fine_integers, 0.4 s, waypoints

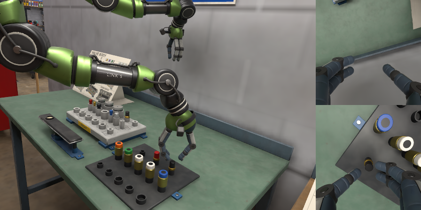R 624 -205 71, -5 1 -100, -97 23 5, 26, tips 0 -22 146, 12 21 147, -12 21 147. L 744 301 312, 0 0 -100, -17 99 0, 53, tips 0 36 146, 12 -34 147, -12 -34 147. Base. Camera 400 -798 440, 24 92 -32, 97 -22 9
62359,-20545,7058,19258,-24407,-599,2588,0,-2202,14579,1151,2104,14680,-1152,2090,14708,74383,30140,31216,-2674,31301,-64,5287,0,3573,14552,1151,-3402,14657,-1152,-3446,14657,0,0,0

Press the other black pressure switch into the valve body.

62421,-20388,6023,19200,-24544,-645,2559,0,-2194,14583,1151,2154,14695,-1152,2079,14713,74414,30104,31211,-2642,31304,-66,5355,0,3663,14554,1152,-3395,14663,-1151,-3541,14674,6,3,-1
